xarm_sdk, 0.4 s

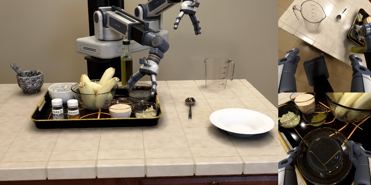R 554 -459 52, 5 -65 -76, -100 -7 0, 120, tips 0 -72 145, 12 66 146, -12 63 147. L 502 -33 271, 25 -35 -90, -32 -91 26, 126, tips 0 75 145, 12 -74 147, -12 -74 147. Camera 1576 -1547 576, -65 68 -34, 73 68 -1
right.set_servo_cartesian([554.2, -458.8, 52.1, -179.8, -40.8, -85.8])
right.set_gripper_position(806)
right.move_thumb(0.0, -72.2, 145.4)
right.move_index(11.5, 65.7, 146.1)
right.move_middle(-11.5, 63.4, 146.7)
left.set_servo_cartesian([502.1, -33.5, 271.5, 163.7, -20.1, -13.8])
left.set_gripper_position(850)
left.move_thumb(0.0, 75.2, 145.4)
left.move_index(11.5, -74.1, 146.5)
left.move_middle(-11.5, -74.1, 146.5)

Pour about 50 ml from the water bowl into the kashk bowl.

right.set_servo_cartesian([554.4, -458.6, 52.4, -179.9, -40.8, -85.7])
right.set_gripper_position(649)
right.move_thumb(0.0, -43.5, 149.8)
right.move_index(11.5, 47.2, 150.4)
right.move_middle(-11.5, 45.2, 150.0)
left.set_servo_cartesian([502.2, -33.5, 271.4, 163.7, -20.2, -13.8])
